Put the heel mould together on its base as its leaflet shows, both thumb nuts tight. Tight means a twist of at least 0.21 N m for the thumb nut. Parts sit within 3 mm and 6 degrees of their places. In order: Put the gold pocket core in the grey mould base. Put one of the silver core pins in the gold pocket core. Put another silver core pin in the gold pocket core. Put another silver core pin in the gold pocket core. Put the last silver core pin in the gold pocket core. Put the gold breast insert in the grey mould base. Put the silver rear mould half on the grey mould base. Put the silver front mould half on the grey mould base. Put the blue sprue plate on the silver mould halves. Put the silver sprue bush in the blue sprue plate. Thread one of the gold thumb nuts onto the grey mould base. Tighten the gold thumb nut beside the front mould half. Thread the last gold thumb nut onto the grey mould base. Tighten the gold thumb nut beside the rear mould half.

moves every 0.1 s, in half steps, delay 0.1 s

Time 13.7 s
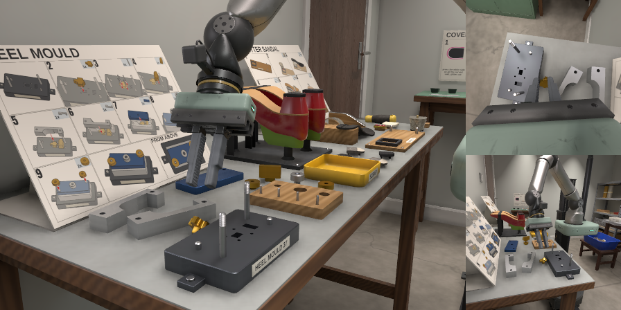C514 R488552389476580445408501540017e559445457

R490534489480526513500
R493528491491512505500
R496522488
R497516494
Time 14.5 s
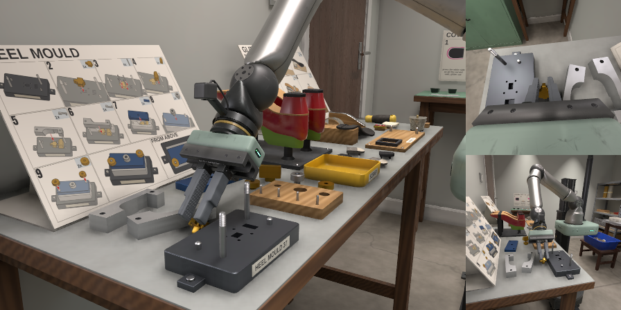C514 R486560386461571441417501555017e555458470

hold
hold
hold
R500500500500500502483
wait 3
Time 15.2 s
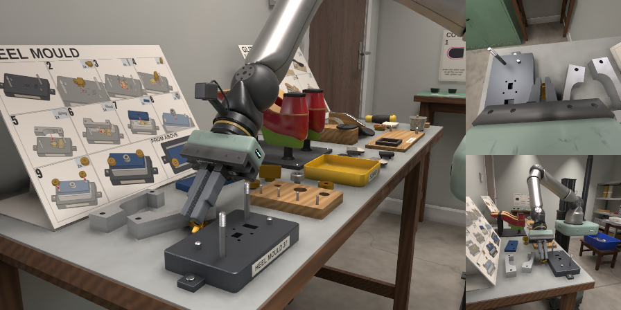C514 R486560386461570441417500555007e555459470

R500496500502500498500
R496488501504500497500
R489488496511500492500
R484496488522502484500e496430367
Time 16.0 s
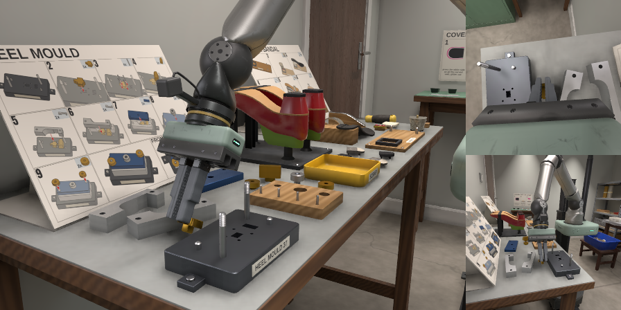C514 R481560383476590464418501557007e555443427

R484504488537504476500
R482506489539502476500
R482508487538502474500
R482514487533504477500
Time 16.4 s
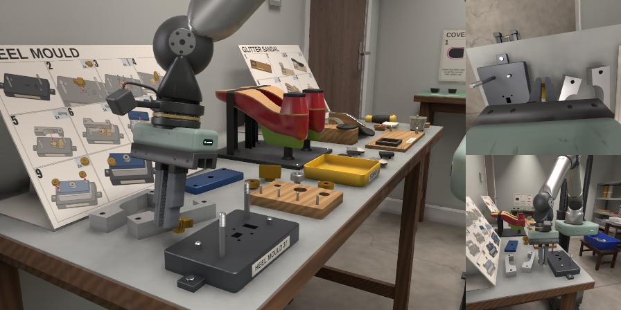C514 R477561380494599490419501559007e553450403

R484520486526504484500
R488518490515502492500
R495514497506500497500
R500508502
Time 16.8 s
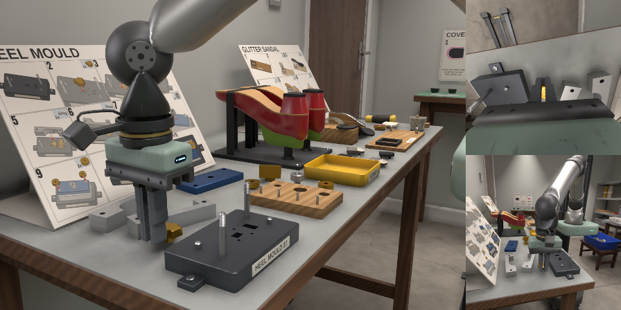C514 R475565378502600503420500561007e549460395

hold
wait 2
R500500500
R500504500
hold
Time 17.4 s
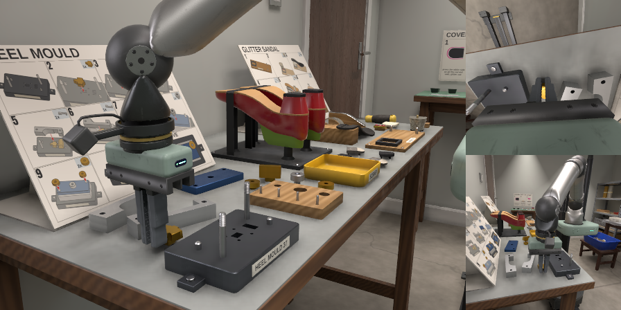C514 R475565378502600503420500560007e549460395

R500502500
hold
hold
R500502500500500500534
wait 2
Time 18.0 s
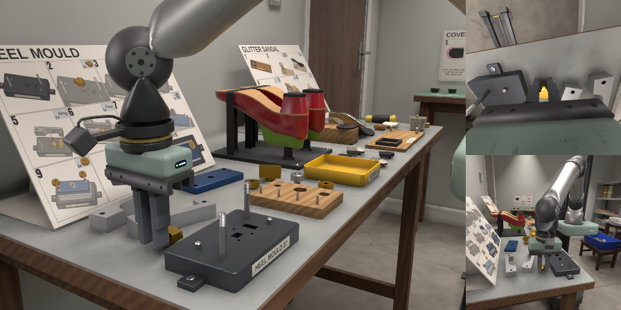C514 R475566378502600503420500560041e549460395

hold
R500498502496500503500
R505496507489500508500
R508494511482500513500
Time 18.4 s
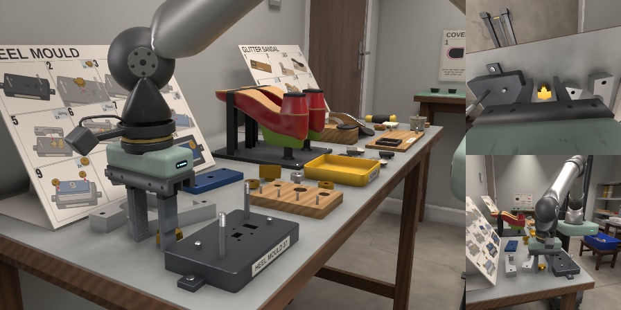C514 R475565379499600499420500560041e550458397

R507494509473500520500
R507496509469500523500
R508496513469500523500
R508498511473500520500
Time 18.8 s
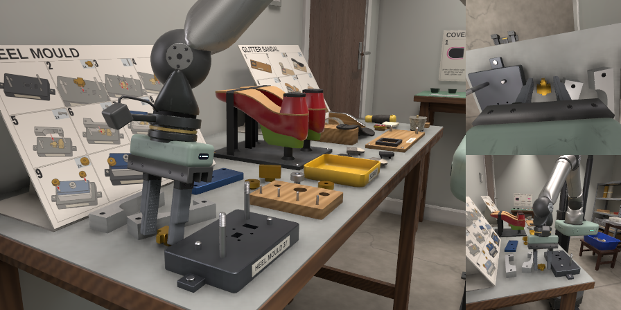C514 R477565381483596478420500560041e552448411

R508498511480500513500
R505500507489500508500
R502500502
hold
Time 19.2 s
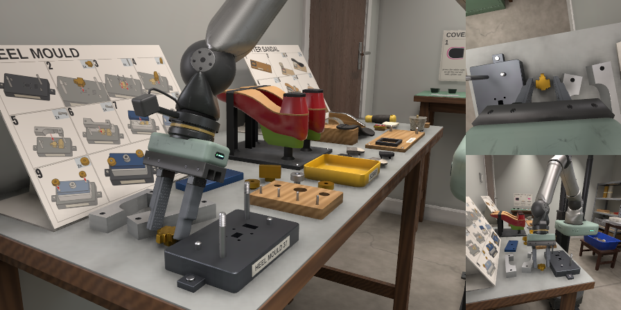C514 R478564382476592469420500561041e553446420

R500500500
hold
hold
hold
R500500500500500500460
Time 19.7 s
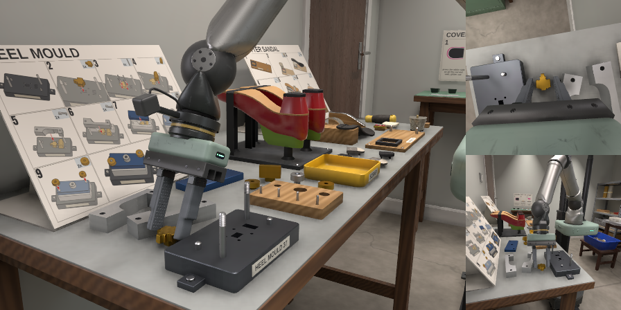C514 R478564382476592469420500561041e553446420

hold
hold
hold
R500492500
R502478500e509488507
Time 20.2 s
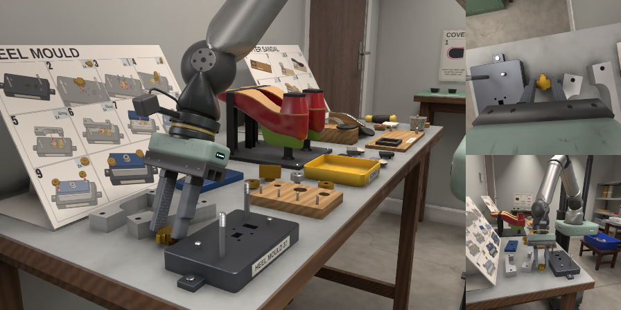C514 R478564382476592469420500561030e553445420

R514462496500498500500
R533452491500496498500
R558454483500492498500
R583466477500490500500
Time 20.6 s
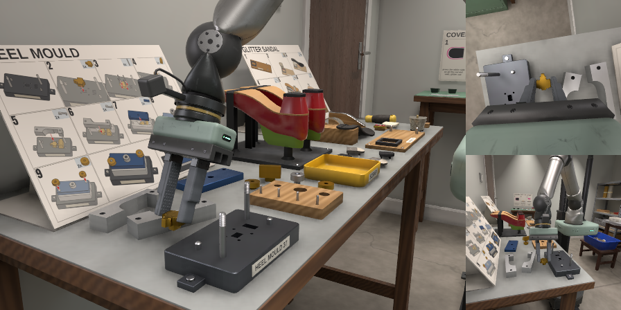C514 R483556381477592468419500559030e560438421

R585484475500492500500
R570502479500494500500
R545514487
R519518495
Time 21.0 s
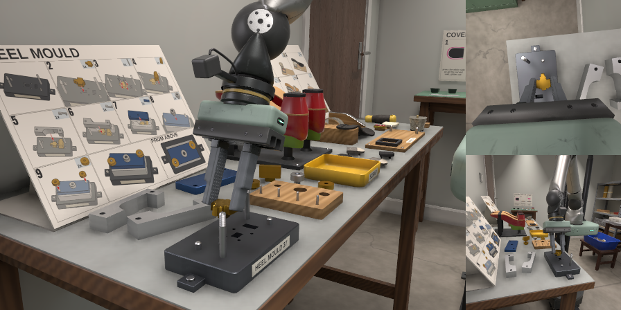C514 R500553376478592467416500554030e567432421

R504516497
hold
hold
hold
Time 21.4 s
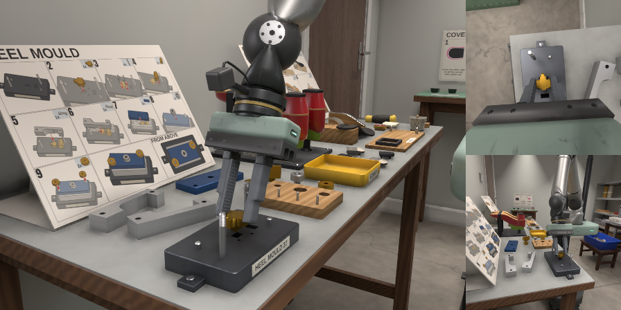C514 R501556376479592467416500554030e566433421

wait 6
R500502502
R500506502
R500510502
R500510500
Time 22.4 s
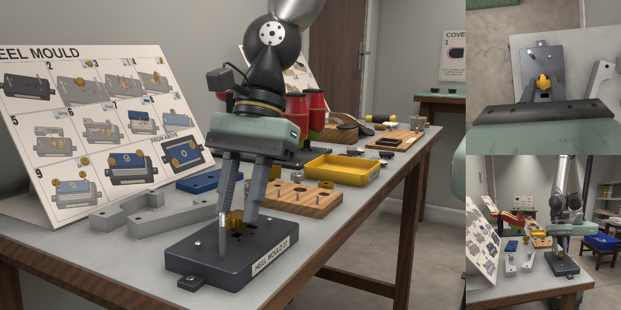C514 R501557376479592467416500554030e565433421

R500510500
R502512500
R500512500
R500512500
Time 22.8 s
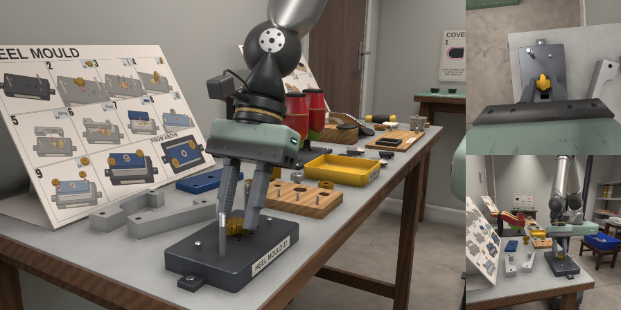C514 R501559376479592467416500554030e563435421

R500506500
hold
R500502500
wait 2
R500502500500500500514
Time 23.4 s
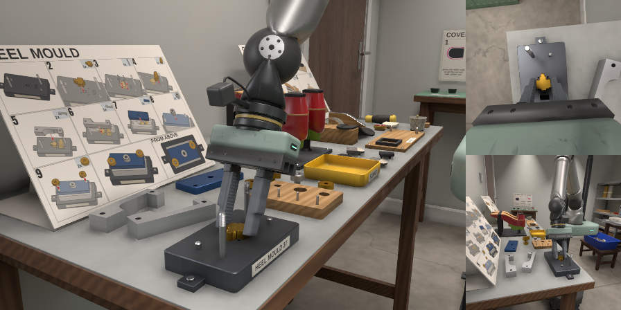C514 R501561376479592467416500554030e563435421

R500500500
hold
hold
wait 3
R500484500
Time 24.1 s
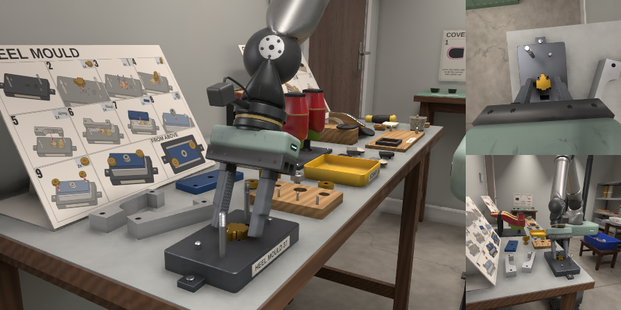C514 R501561376479592467416500554044e563435421

R500466502
R510442511500498500500
R522428525500494500500e556456524
R542436548498492500500e561456543
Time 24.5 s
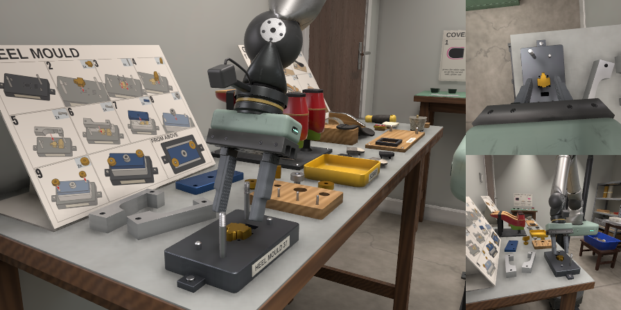C514 R503551378479592467415500553044e571428423

R561460568498492500500e563460553
R573482580498490500500e557468558
R578496587498488500500e555474558
R578502589498488500500e555480552
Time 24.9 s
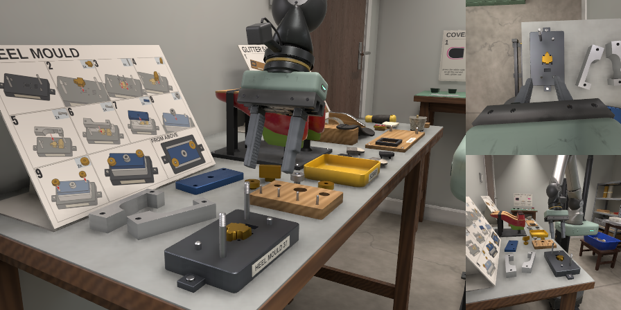C514 R517543393481591464412500547044e585420436

R576504584500490500500e551482543
R566514571500492498500e536490535
R551524553500494498500
R528526526
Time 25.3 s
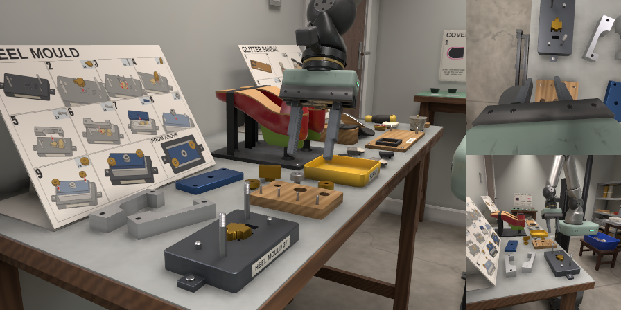C514 R532545410483591462409500541044e593418444

R511522506
R502514500
hold
hold
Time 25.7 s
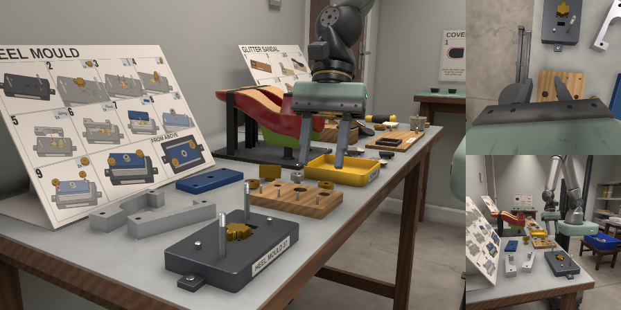C514 R535549412484591462408500540044e591419446

hold
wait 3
R497516492500500500474
R494534485
R491542483
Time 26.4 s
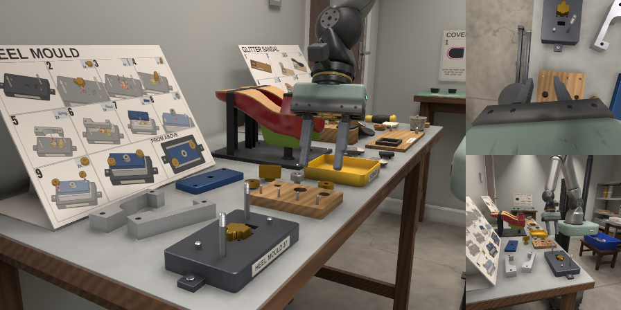C514 R534552411484591462408500540018e587421448

R493542483
R494532487
R497520490
hold
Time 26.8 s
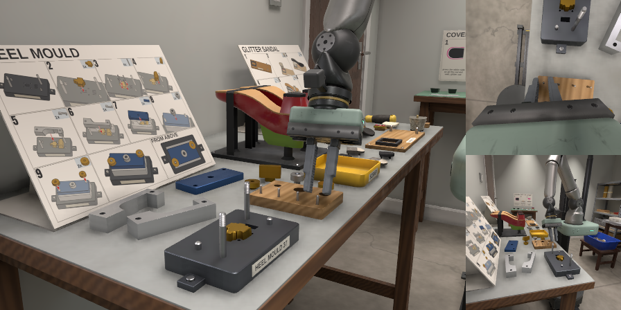C514 R533560407484591462408500540018e579427451

hold
hold
R500500500
R500500500498500500482
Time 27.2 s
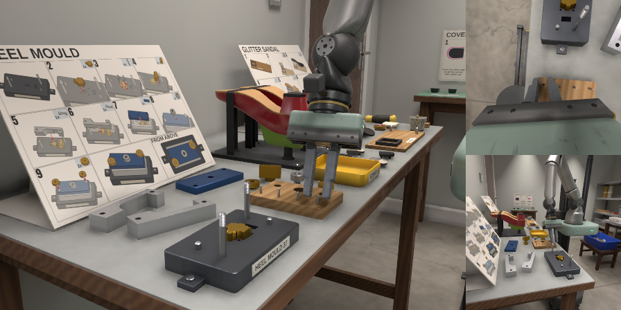C514 R533560407484591462408500540018e579427451

hold
hold
hold
hold
R500490500
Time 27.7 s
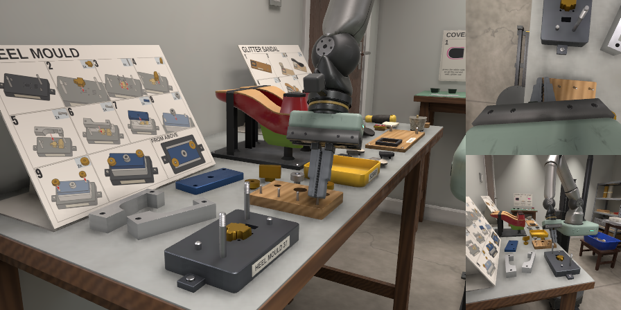C514 R533560407483591462408500540002e579427452

R500480500
R500470500
R495464497
R483462478
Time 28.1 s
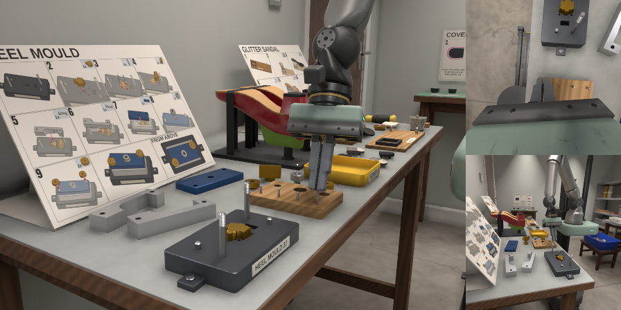C514 R533555407483591462408500540002e584423447

R465464459
R448474439
R434484425
R429492418
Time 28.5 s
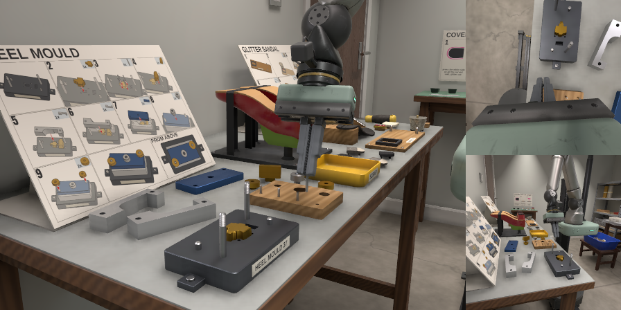C514 R524548397484591462408500540002e582422436

R431496418
R433498419e455526454
R436500425e457528458
R448508439500500502500
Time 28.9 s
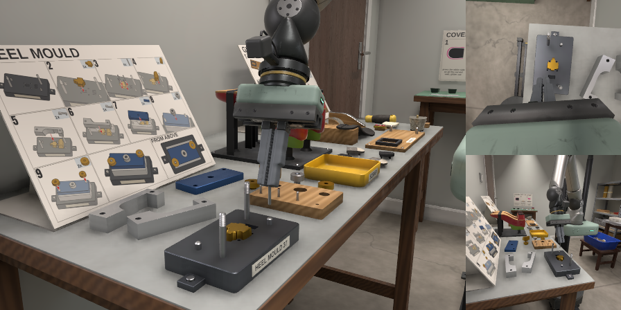C514 R508547379484591462408501540002e572428426

R465518457
R481520481
R493516495
R500508500
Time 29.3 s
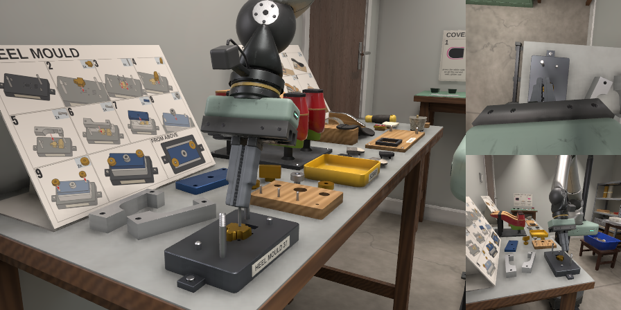C514 R501551371483591462408500540002e566432422

hold
R500500500
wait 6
R500502500
R500506500
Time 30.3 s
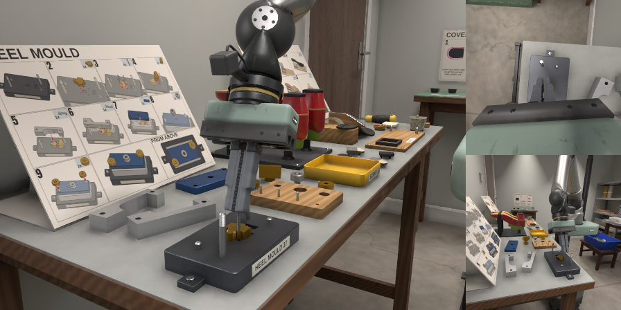C514 R501552371483591462408500540002e566432422

R500510500
R500510500
R500508500
R500508500
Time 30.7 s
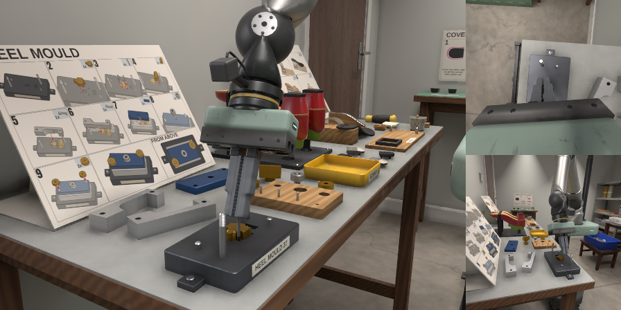C514 R501554371483591462408500540002e565433422

R500510500
R500510500
R500510500
R500510500
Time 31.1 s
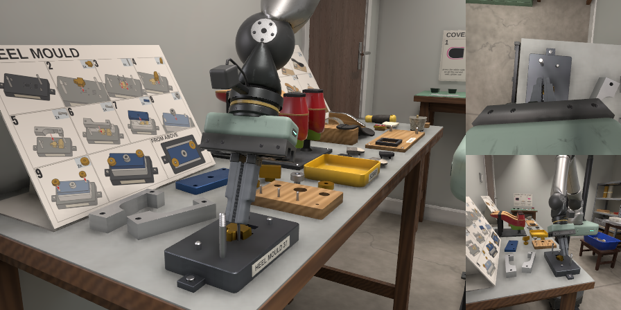C514 R501556371483591462408500540003e563434422

R500510500
R500510500
R500508500
hold
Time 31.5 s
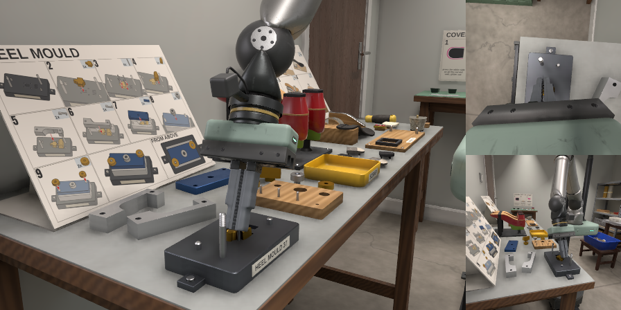C514 R501558371483591462408500540003e562435422

hold
hold
R500500500500500500511
hold
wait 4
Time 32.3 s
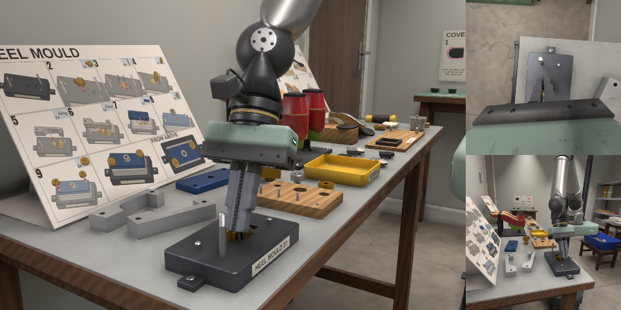C514 R501558371483591462408500540014e562435422

hold
hold
hold
R500484502
R503466506
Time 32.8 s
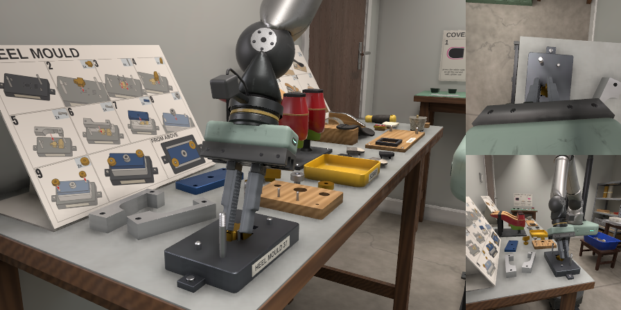C514 R501557371483591462408500540014e563435422

R511448519
R522438537
R539450567500502500500
R552474587500504500500e555464554
